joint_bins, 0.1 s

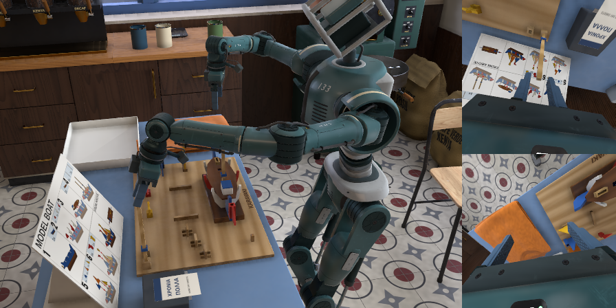R joints 94 67 -79 114 -82 102 -117, 400 -302 1115, 1 1 -100, 26 97 1, 110. L joints 100 31 -96 52 -92 74 -155, 685 286 1114, 37 2 -93, -4 100 0, 32. Torso joints 464. Base. Camera 591 1295 1809, -13 -86 -50, -99 16 -1

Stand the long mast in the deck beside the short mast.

128 128 128 128 128 128 128 255 125 126 128 124 129 126 124 75 128 128 128 128
